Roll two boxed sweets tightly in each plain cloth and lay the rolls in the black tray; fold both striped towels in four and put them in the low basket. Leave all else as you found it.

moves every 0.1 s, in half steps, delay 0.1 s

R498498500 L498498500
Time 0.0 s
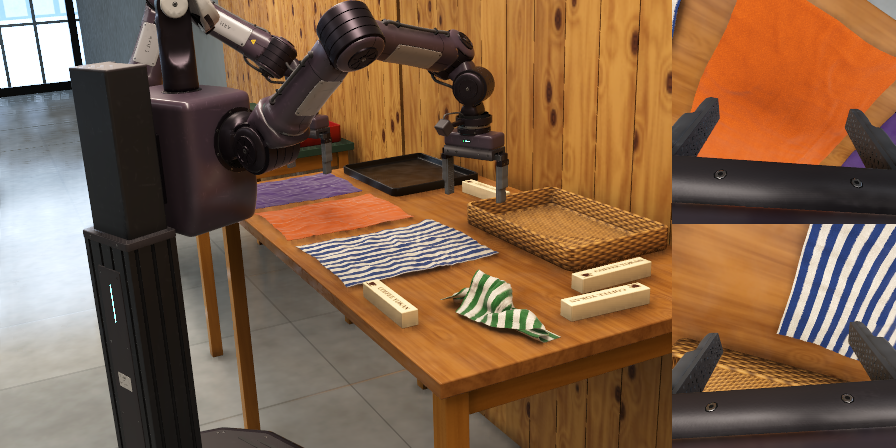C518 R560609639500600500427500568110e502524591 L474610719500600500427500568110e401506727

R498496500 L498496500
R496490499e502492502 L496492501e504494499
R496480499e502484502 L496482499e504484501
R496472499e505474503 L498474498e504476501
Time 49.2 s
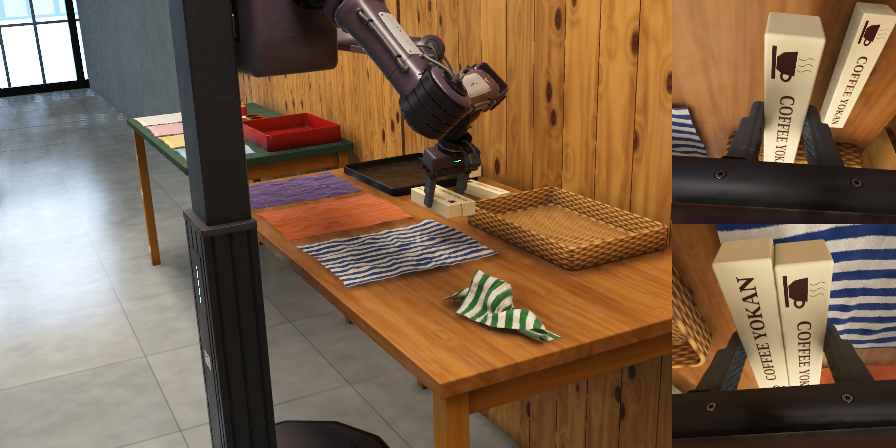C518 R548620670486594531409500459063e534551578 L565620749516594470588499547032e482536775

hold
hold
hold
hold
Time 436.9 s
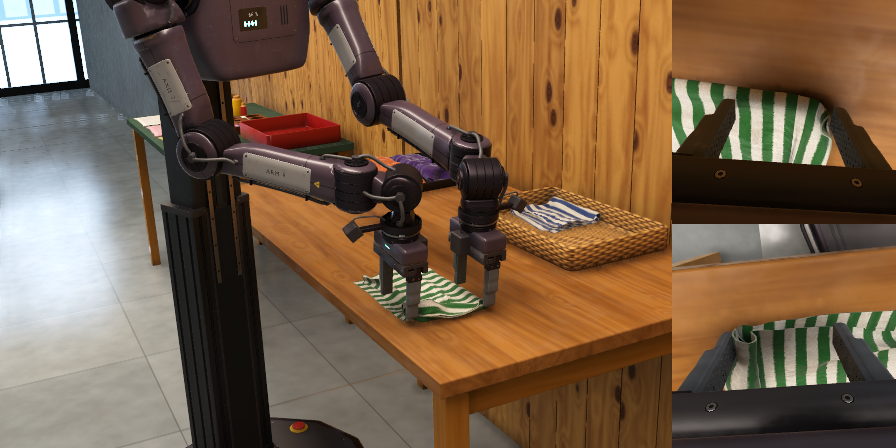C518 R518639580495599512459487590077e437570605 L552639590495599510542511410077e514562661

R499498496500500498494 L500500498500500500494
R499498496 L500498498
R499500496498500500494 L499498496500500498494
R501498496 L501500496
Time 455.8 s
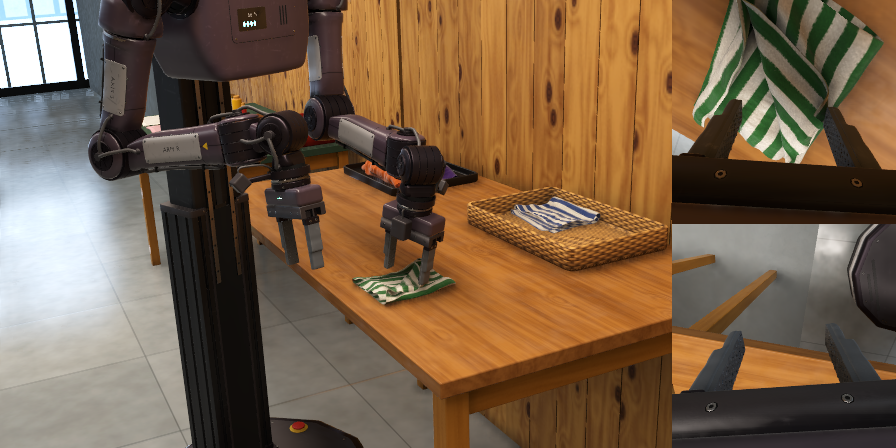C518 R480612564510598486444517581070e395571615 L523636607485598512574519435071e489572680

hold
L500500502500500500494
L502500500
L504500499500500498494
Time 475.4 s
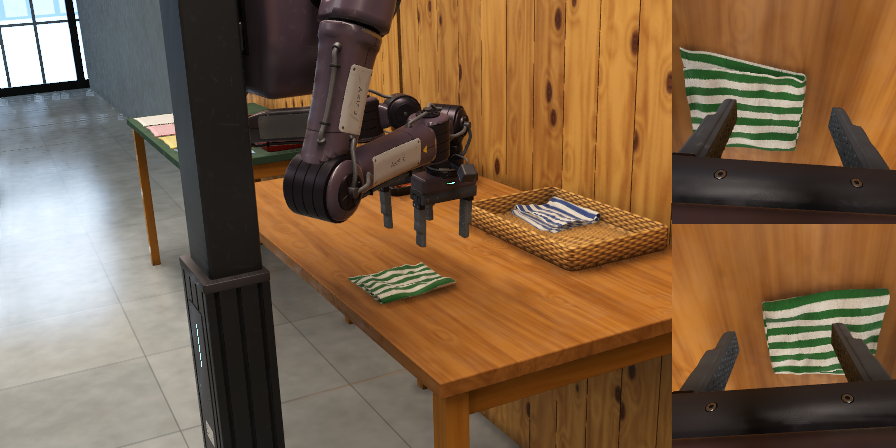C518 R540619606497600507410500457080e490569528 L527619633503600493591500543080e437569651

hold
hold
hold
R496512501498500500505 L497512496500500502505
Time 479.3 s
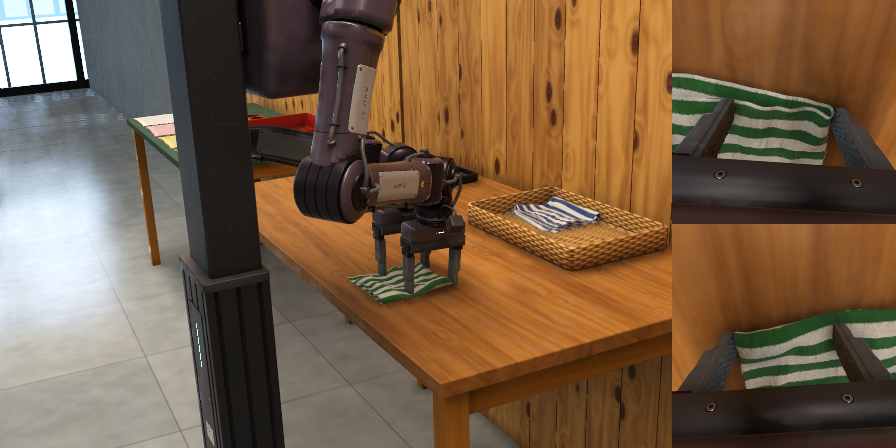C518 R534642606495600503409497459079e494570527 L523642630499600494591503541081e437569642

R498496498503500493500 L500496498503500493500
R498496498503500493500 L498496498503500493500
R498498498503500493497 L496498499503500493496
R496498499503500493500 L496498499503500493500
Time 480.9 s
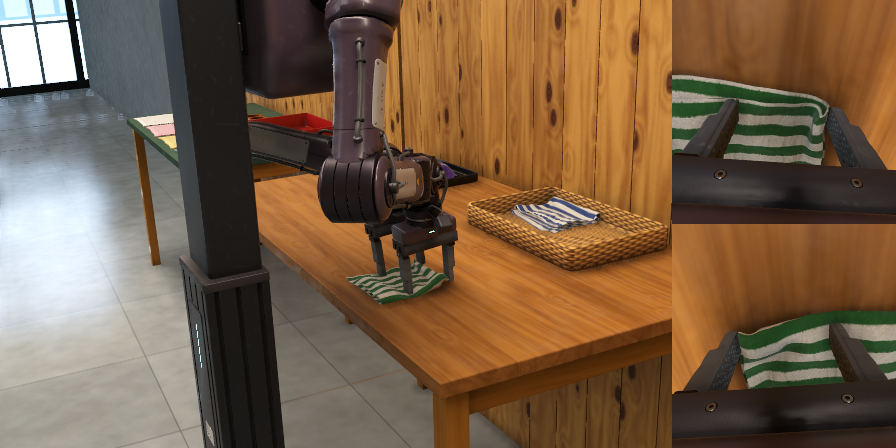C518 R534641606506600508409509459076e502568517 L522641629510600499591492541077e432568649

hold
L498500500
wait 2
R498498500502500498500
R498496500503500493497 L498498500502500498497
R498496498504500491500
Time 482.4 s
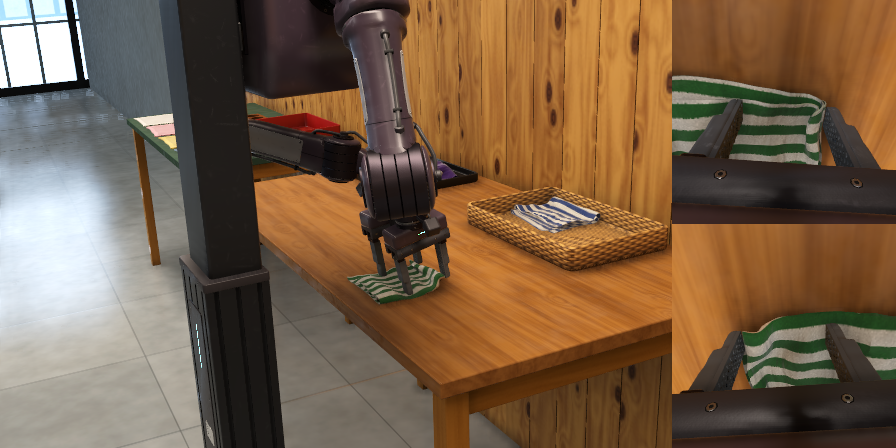C518 R533640605518597514411522460070e516565511 L522641629514599501590487541070e430567652

R496500499500500500500
R496500499 L498500498498500502500
R496500499500500502496
hold
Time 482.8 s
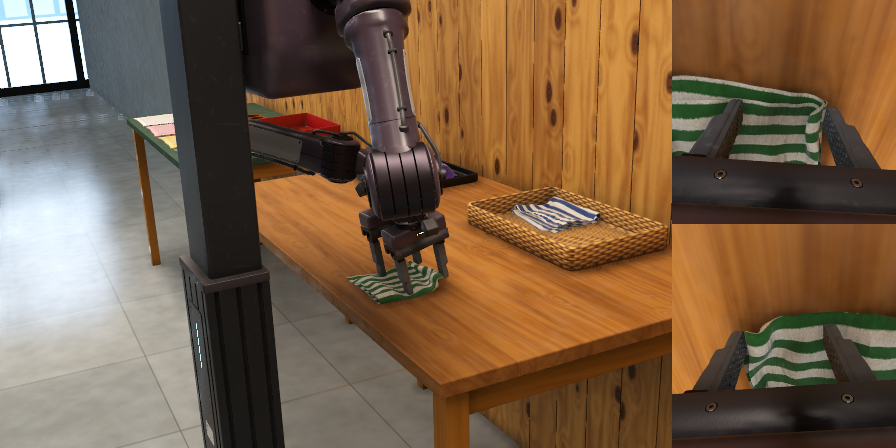C518 R532640605518597514411523460066e517565511 L521641629514599500590487541070e430567652

R496500499498500502500 L498500500500500502500
R496500499498500502500
R496500499
L498500500498500500500
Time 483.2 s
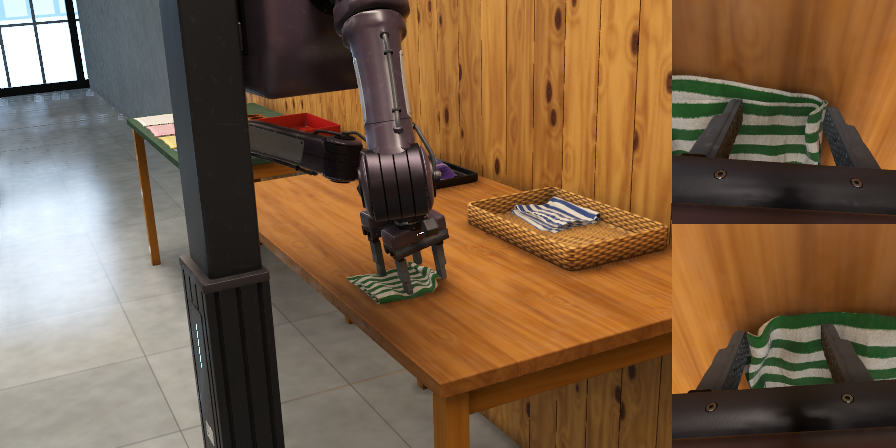C518 R532640605517598513411521460062e515565511 L521641629512599500591489541070e431567652

hold
hold
hold
R498498500 L500500500502500500505
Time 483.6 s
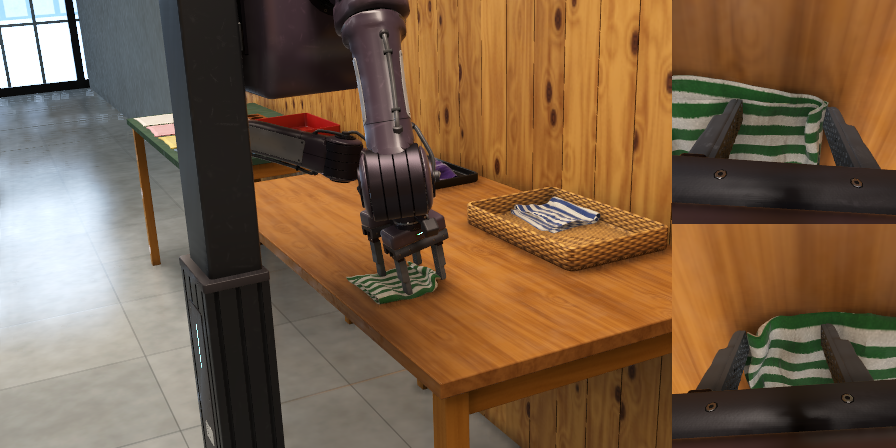C518 R532640605517598513411521460062e515565511 L521641629512599499591489541070e430567650

R498494500 L500500500500500500500
R498492500 L500500500498500502500
R498492498 L500502500499500504500
R497492496498500502500 L502502502497500507500
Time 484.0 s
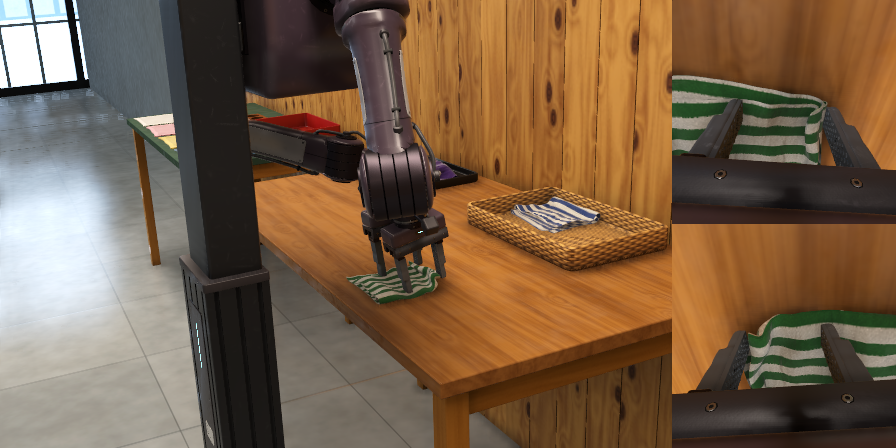C518 R532640605517598513411521460062e515565510 L522641629512599499591490541070e431567650

R498492498 L500502500497500507500
R496494499498500502500 L498502498497500507500
R496494499499500504500 L498500500497500505500
R493494497499500504500 L498500500497500505500
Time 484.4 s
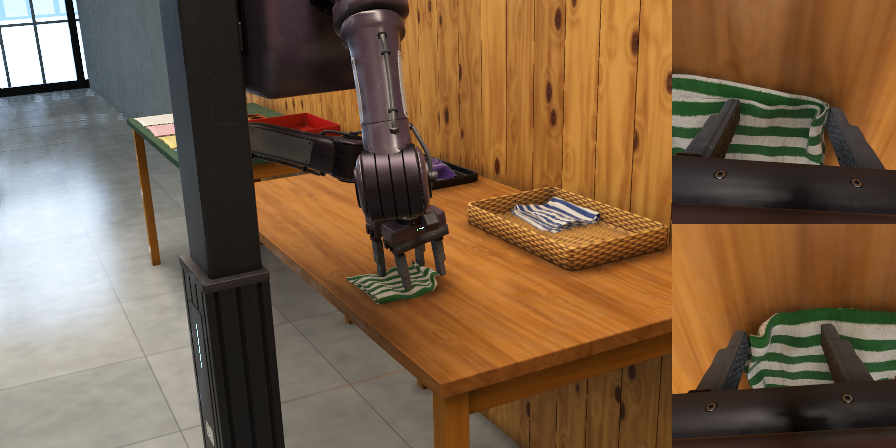C518 R531638605515598513411519460062e514565510 L522642629507600497591495541075e433568647

R493496497499500504500 L498502500499500504500
R496498499499500504500
R496500501496500503500
hold
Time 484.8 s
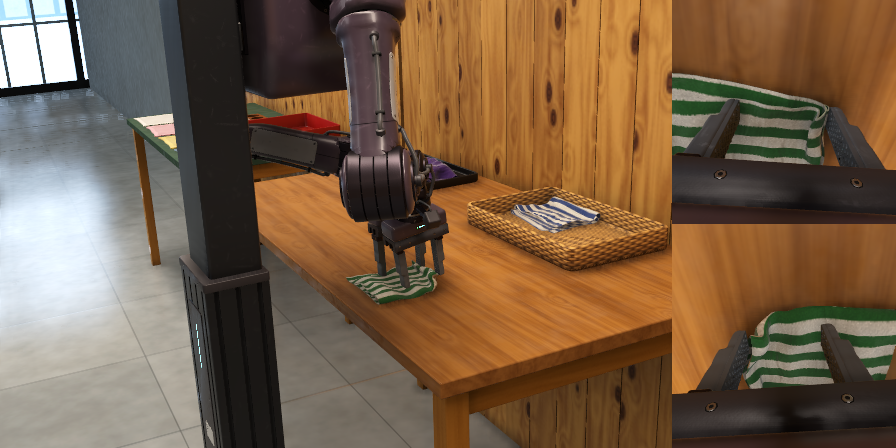C518 R531637604511599512410515459062e509565511 L522642629503600496591499541075e434568645

R498498500500500500500
R498498498
hold
R498500500500500500495 L498498498500500500494
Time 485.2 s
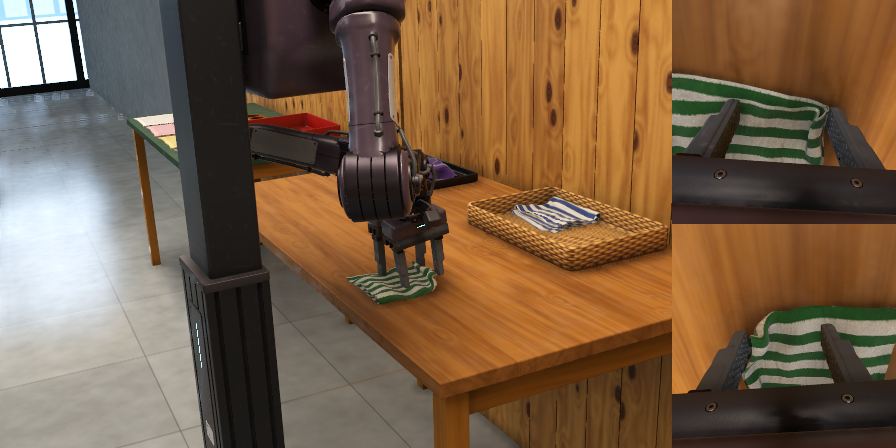C518 R530637604511599511410514459062e509566511 L522642629503600496591499541075e434568645

R500500500498500502500 L498498498498500502500
R502500502499500504494 L500498500497500505494
R505502503499500504500 L502496502497500507500
R505502503497500507494 L504496501498500509494
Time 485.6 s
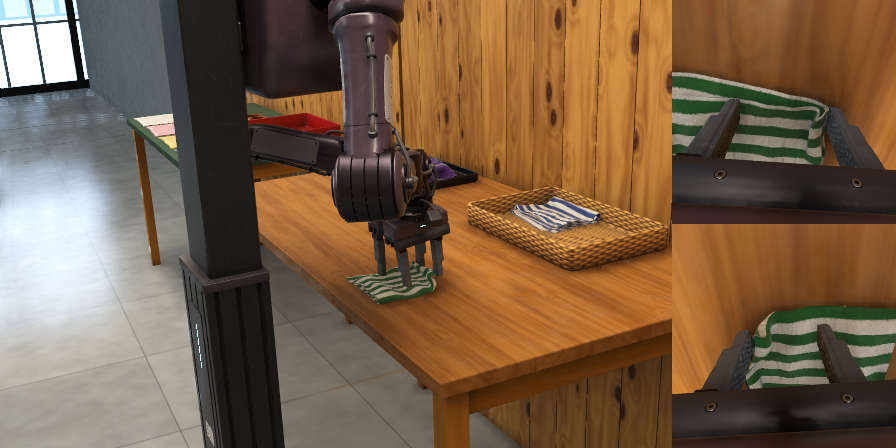C518 R531637604509599510410512459056e506566513 L522642629501600494591501541069e435569644

R504502501497500507500 L505496503498500509500
R502504502497500507494 L507496503495500507494
R504504501497500507500 L504498501497500505500
R504502501497500507494 L504500501500500502494
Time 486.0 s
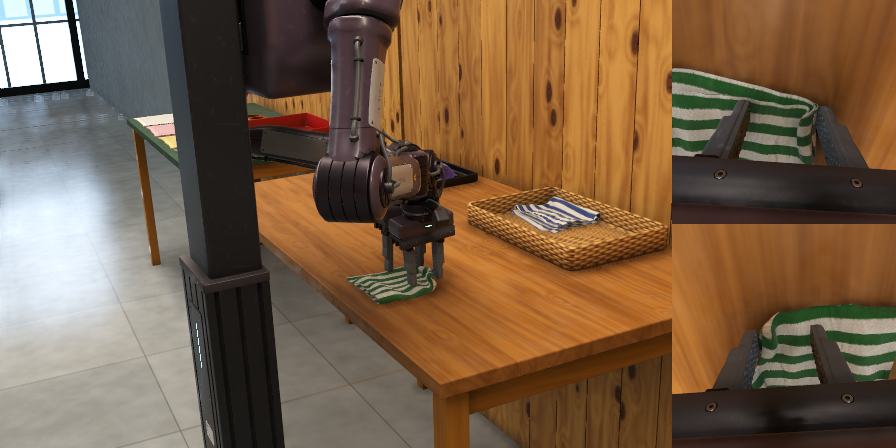C518 R532638605504600508409507459045e500568517 L523641630495600492591507541057e438570641

R504502501497500505500 L505500503500500502500
R502500502498500502493 L505498503498500502494
R504498501498500502500 L505498503
R504500501498500502495 L505500503500500500494
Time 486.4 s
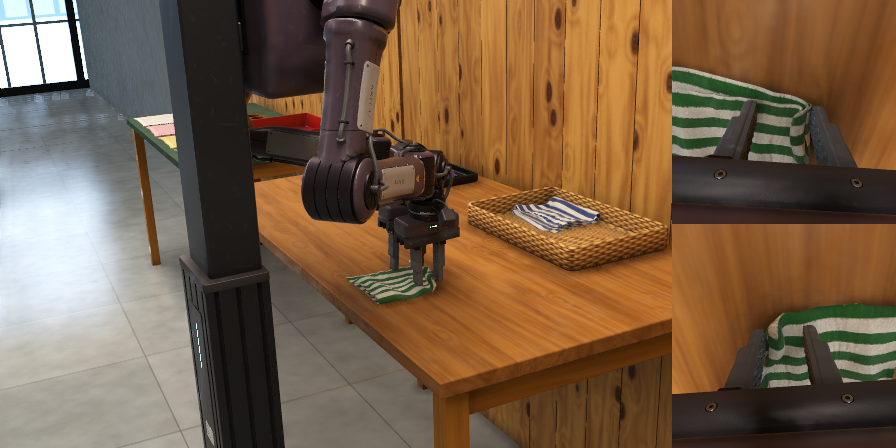C518 R533639606500600506409502459031e497569521 L525641630493599491591510541045e441570641

R503500504498500502500 L504500501
R502500502499500504494 L504500501500500500494
R502500502 L504498501500500502500
R502500502498500502495 L504498501498500502494
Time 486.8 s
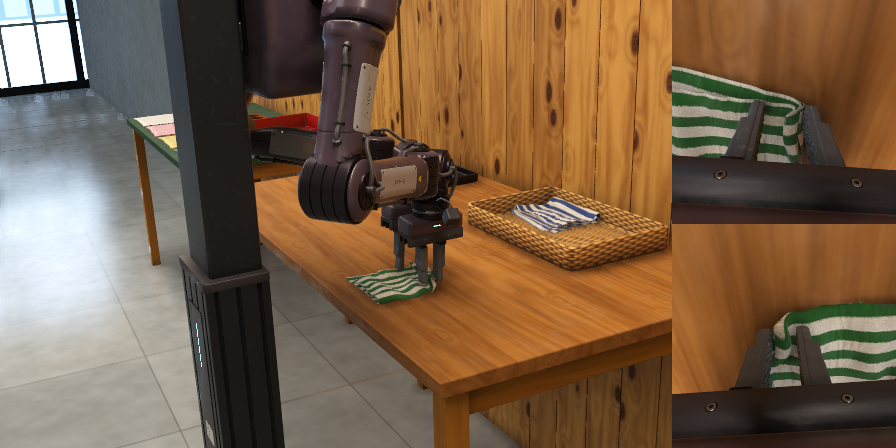C518 R534639606498600505409500459021e495569524 L526641631493599491591510541033e442571640

R504500501498500502500 L504500501
R504500501498500502495 L502500502500500500494
L503500504502500498500
R500500502500500500497 L503500504501500496494
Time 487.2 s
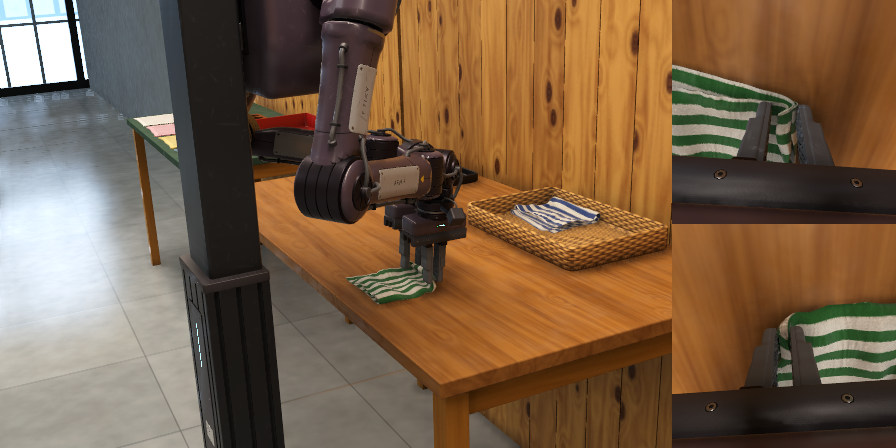C518 R535639607495600504409497459011e494570527 L527641631491599490590512541021e444571640

R500500502 L502500502503500495500
R502500502500500498497 L502500502503500495494
R502500500 L504500501503500493500
R502500500502500498500 L504500501503500493497
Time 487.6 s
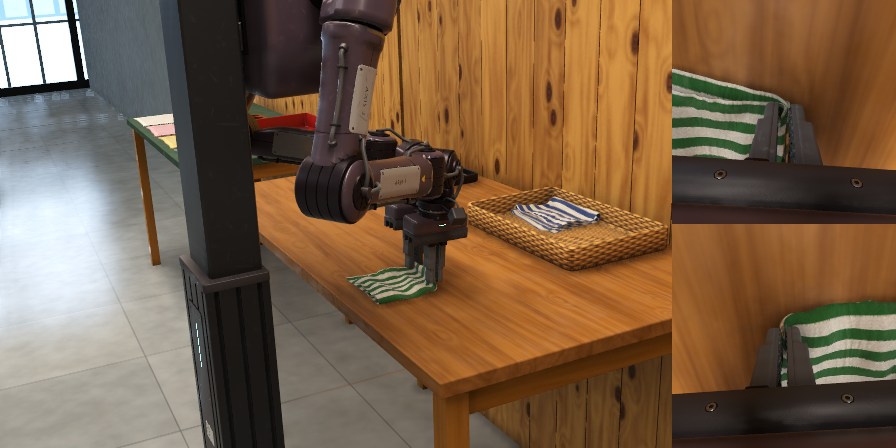C518 R536639607496600504409497459005e495570527 L528641632495600492591508541008e443571641

hold
R500498500 L502500502501500496500
R500498500502500498504 L500500502501500494500
L498500502503500495497
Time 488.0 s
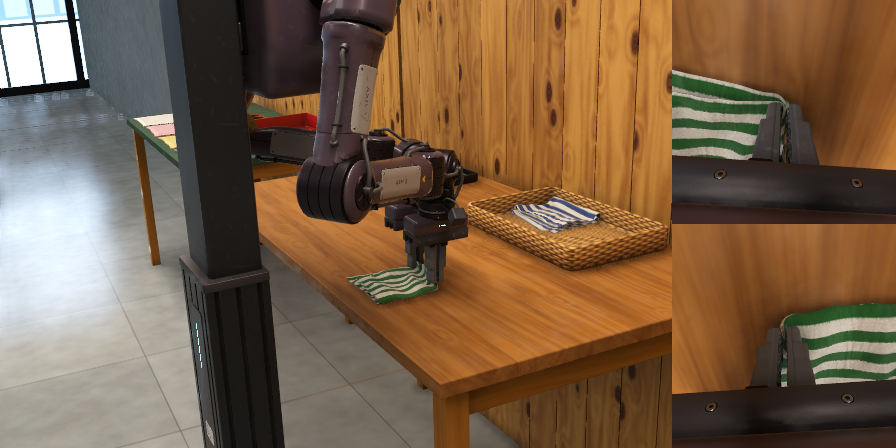C518 R536639607496600504409498459005e495570527 L529641632498600494591504541005e442571642

L498502500503500495504
L498502500501500496504
L498502500
hold
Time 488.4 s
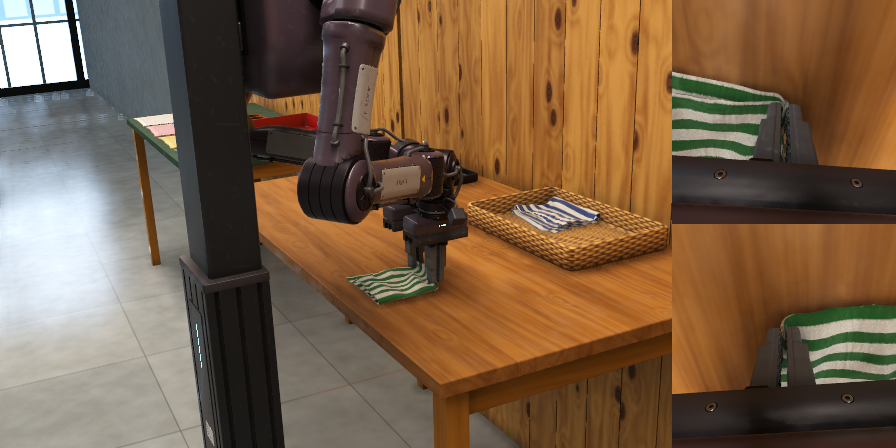C518 R536639607497600505409500459005e495570526 L529641632502600495591500541005e440570643

hold
hold
hold
R498492500500500498500 L498492500502500498500
R500486500502500498500 L498484500
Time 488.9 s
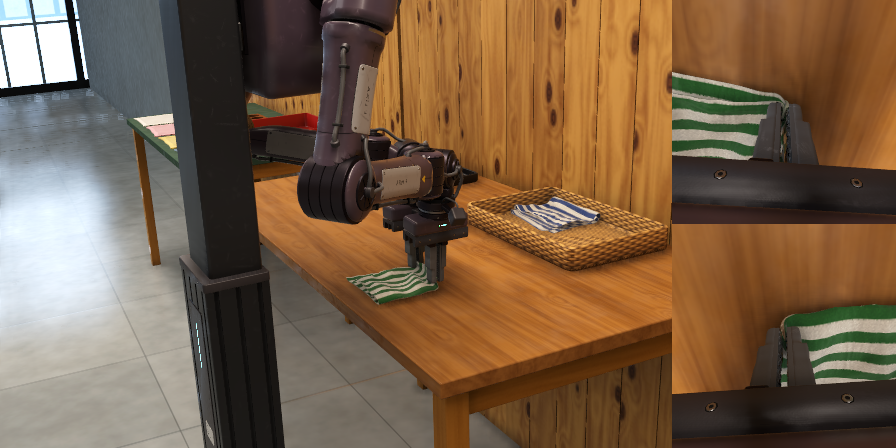C518 R536639607497600505409500459005e495570526 L529641633502600495591500541005e440570643

R502480500501500496500 L498476500502500498500
R502478500 L498472500502500498500
R504476501502500498500 L498468500502500498500
R505474503504500497500 L500468500501500496500
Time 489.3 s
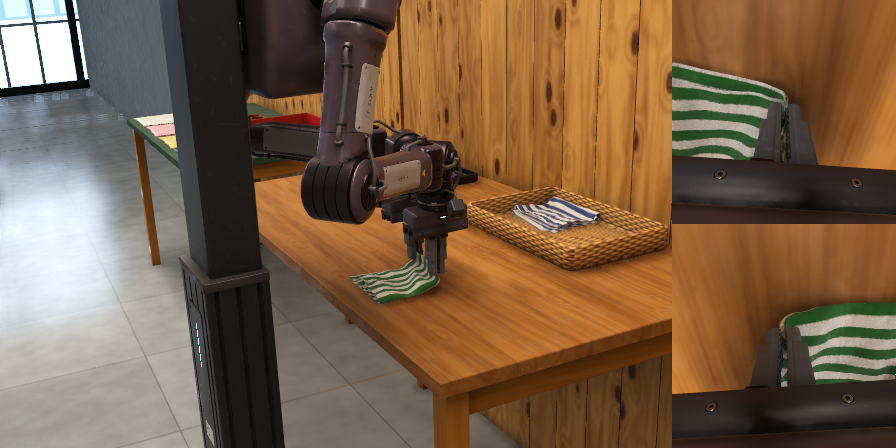C518 R537635607500600506409502459005e497570524 L529636633504600496591498541004e439570646

R507472503501500496500 L502466500501500496500
R509470502501500494500 L502466502501500496500
R513468504503500493500 L507464505503500495500
R517468503503500493500 L511462504503500493500
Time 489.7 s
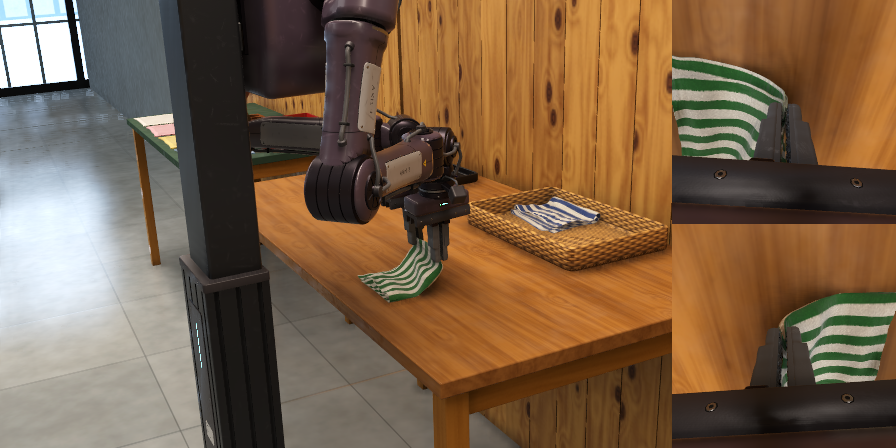C518 R539628608503600507409506459005e498569523 L530628633507600497591494541004e438570650

R515468505503500493500 L511466504503500493500
R511474504 L507472503503500495500
R506484501502500498500 L504482501
hold
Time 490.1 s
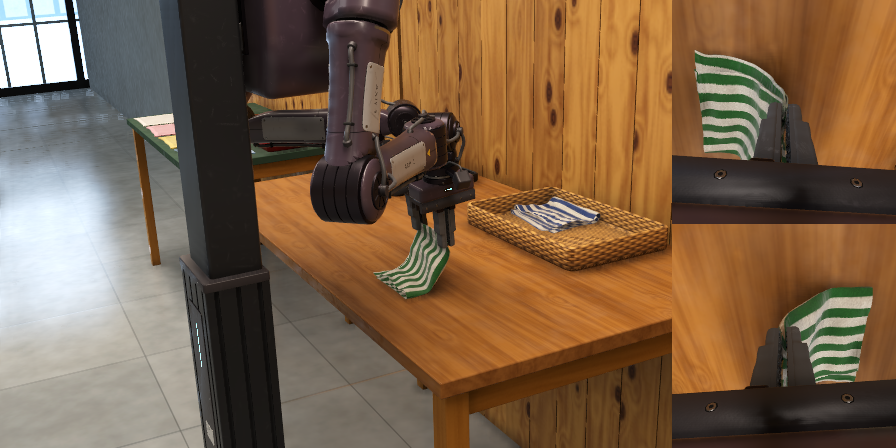C518 R542623609507599509409510459005e500569523 L532622634511599500591490541004e439570656

hold
hold
R507486503500500498500 L505486503500500498500
R515472505501500496500 L513470506501500496500
R520462509503500493500 L520460507503500495500e524504522
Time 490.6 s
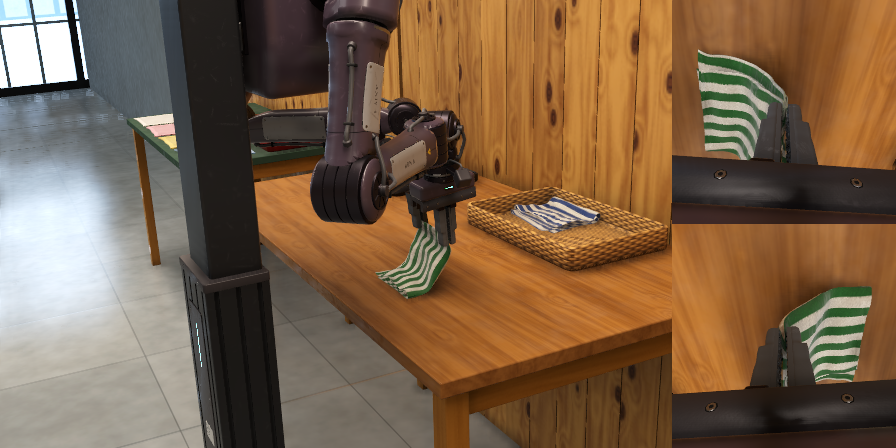C518 R543621609507599509409511459005e500570523 L533620634512599500591489541004e440570656

R522458508 L520458509503500495500e527504524
R524456508501500496500 L522456508501500496500e526502520
R526456509503500493500 L524456508501500494500e527502515
R528458511502500491500 L526458509503500493500e527502513
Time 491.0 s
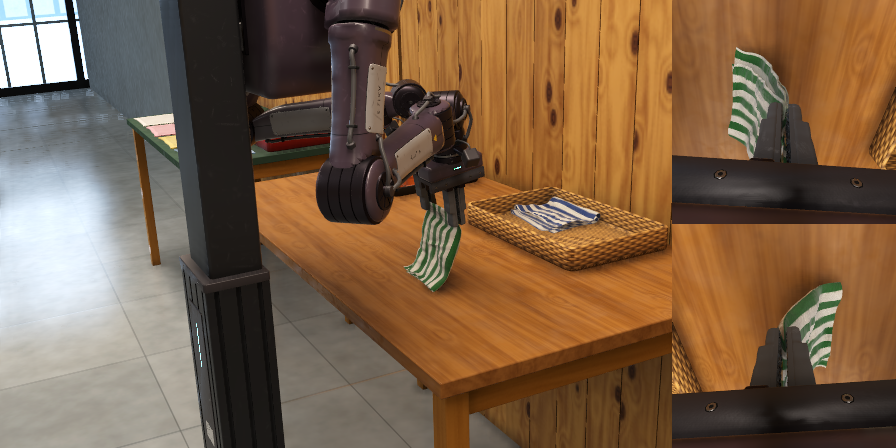C518 R548612611511599511410514459005e502571526 L538611636516599501590485541004e445570661

R530462511503500493500 L528460509503500493500
R535464512503500493500 L532464510503500493500
R537468512503500493500 L535466512503500493500
R541468513503500493500 L541468515503500493500
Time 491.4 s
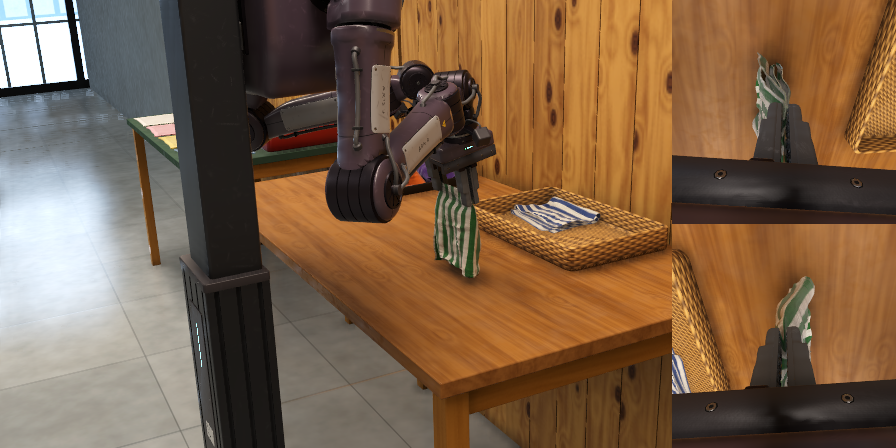C518 R556604614516598513411520460005e505572530 L545602638520598503589480541004e451571663

R543470514503500493500 L546470516503500493500
R548472516503500493500 L548472516503500493500
R550474517503500493500 L550474517505500493500
R552480517503500493500 L552480517505500493500
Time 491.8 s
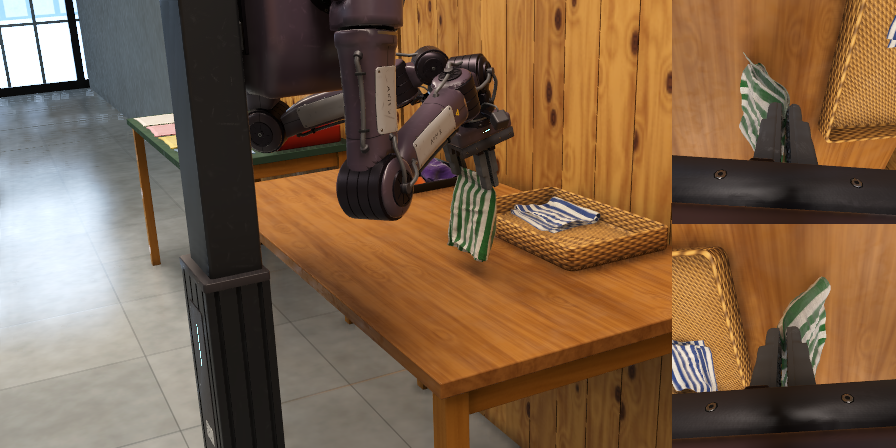C518 R566597618520597515412525460005e509573536 L555596642525597505588475540004e460572662

R552486517503500493500 L552486517503500493500
R552490517503500493500 L552490517503500493500
R554492519503500493500 L554492517503500493500
R556494518503500493500 L557494520503500493500
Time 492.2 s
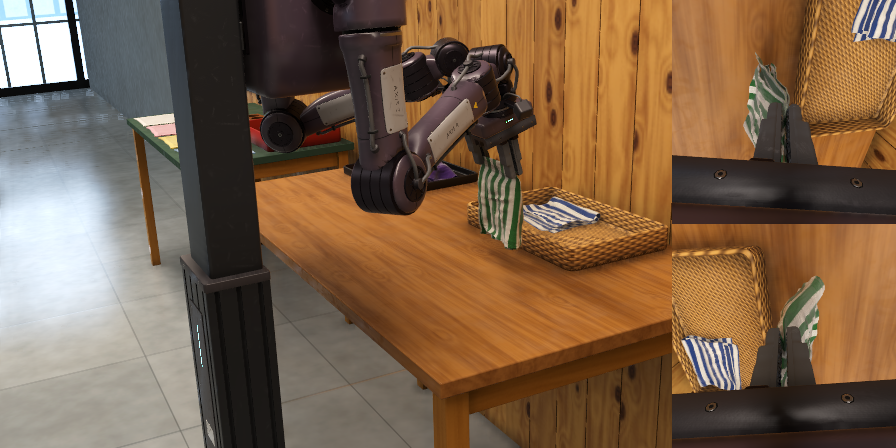C518 R577594622525595517413529461005e514573543 L567593646529595508587470539004e469572661

R559496520503500493500 L559496520503500493500
R560496519503500493500 L559496520503500493500
R560496519503500493500 L559494520503500493500
R559496520503500493500 L559496522501500494500
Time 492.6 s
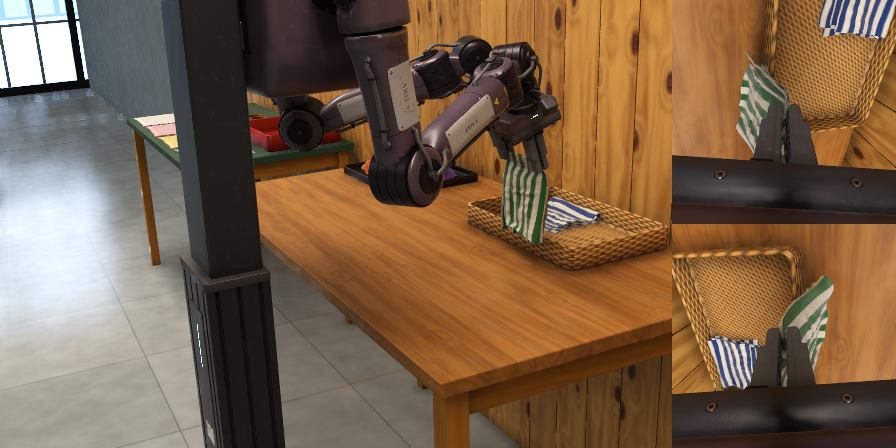C518 R591593626529594519414534461005e521572550 L580592651533594510586466539004e478571658

R557496520503500493500 L559496520501500494500
R557496520 L557496520503500495500
R556498518501500496500 L555496521503500495500
R554500519503500493500 L554498519503500493500
